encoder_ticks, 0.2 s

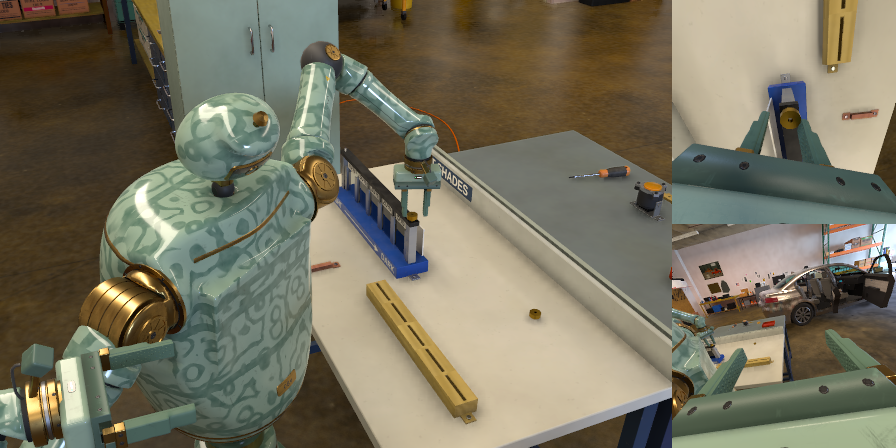R joints -3 48 74 132 -76 99 -47, 252 -350 478, 59 81 -7, 81 -58 3, 110. L joints 41 134 -82 112 -78 57 -103, 114 620 182, -1 0 -100, -85 -53 1, 41. Torso joints 389. Base. Camera 716 -745 1025, -45 73 -51, 86 51 -2
2019,2594,2892,3545,1179,3174,1510,110,2509,3576,1119,3321,1155,2696,877,41,389,0,0,2048

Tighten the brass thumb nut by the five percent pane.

2020,2596,2887,3547,1178,3168,1514,110,2474,3573,1130,3317,1187,2664,1210,39,389,0,0,2047
